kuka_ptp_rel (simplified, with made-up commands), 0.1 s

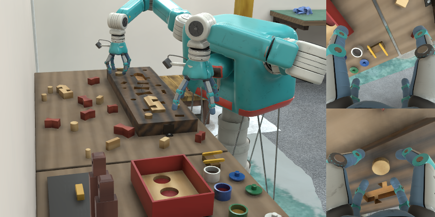R joints 93 117 -95 134 -81 76 29, 290 -460 72, -1 -1 -100, -100 -8 1, 65, tips 0 -43 123, 42 0 123, 0 35 123, -42 0 122. L joints 84 76 -55 113 -74 101 -31, 418 282 183, 0 0 -100, 0 -100 0, 126, tips 0 73 123, 73 0 123, 0 -73 123, -73 0 123. Torso joints 316. Base. Camera 1116 1192 599, -51 -78 -36, -85 53 3

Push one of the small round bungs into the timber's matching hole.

R: PTP_REL {A1 0.52, A2 -2.81, A3 1.17, A4 -2.51, A5 1.03, A6 1.22, A7 3.34}
R: GRIP(58.9)
R: SET_ring({ring_x 2.0, ring_y 0.0, ring_z 1.0})
L: PTP_REL {A1 -0.01, A2 0.06, A3 0.02, A4 0.06, A5 0.02, A6 -0.02, A7 0.00}
